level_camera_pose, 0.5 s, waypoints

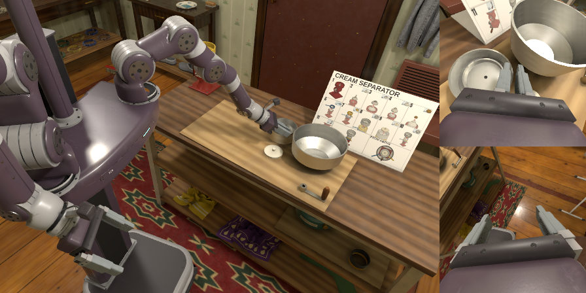R -210 624 350, 68 73 -1, -1 0 -100, 94. L 299 850 1022, 83 56 -4, -5 0 -100, 15. Base. Camera 933, 1 68 74, 100 -1 0
R448656337568573499499500400094 L575712506583556496495500400015 B500500500

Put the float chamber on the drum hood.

L575716505583556496496500400015
